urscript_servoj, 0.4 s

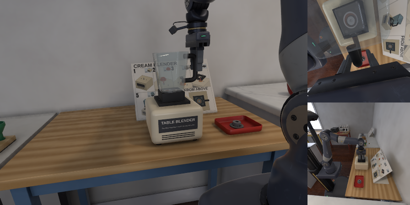R joints -2 25 74 0 81 -86, 513 16 259, 0 0 -100, 100 -4 0, 46. Torso joints 516. Camera -112 303 335, 94 -17 -29, -20 -98 -5
servoj([-0.0341, 0.4330, 1.2906, -0.0003, 1.4195, -1.4979])
rq_move(149)
set_torso([0.516])

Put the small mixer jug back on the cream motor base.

servoj([0.0471, 0.4046, 1.1630, -0.0004, 1.5760, -1.5789])
rq_move(15)
